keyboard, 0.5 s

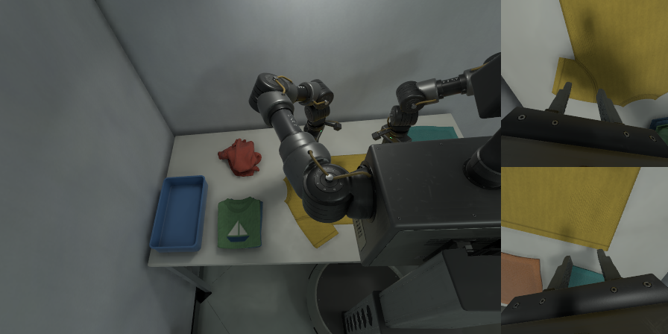R 436 981 674, 1 100 -4, -43 4 90, 47. L 140 976 735, -1 100 -4, -46 -4 -89, 47. Base. Camera 1074, -12 83 55, 99 14 0

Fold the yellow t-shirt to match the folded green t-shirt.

R> a10 f29 w30 k1 e19 l1 x13 L> a18 f33 w51 q18 x13
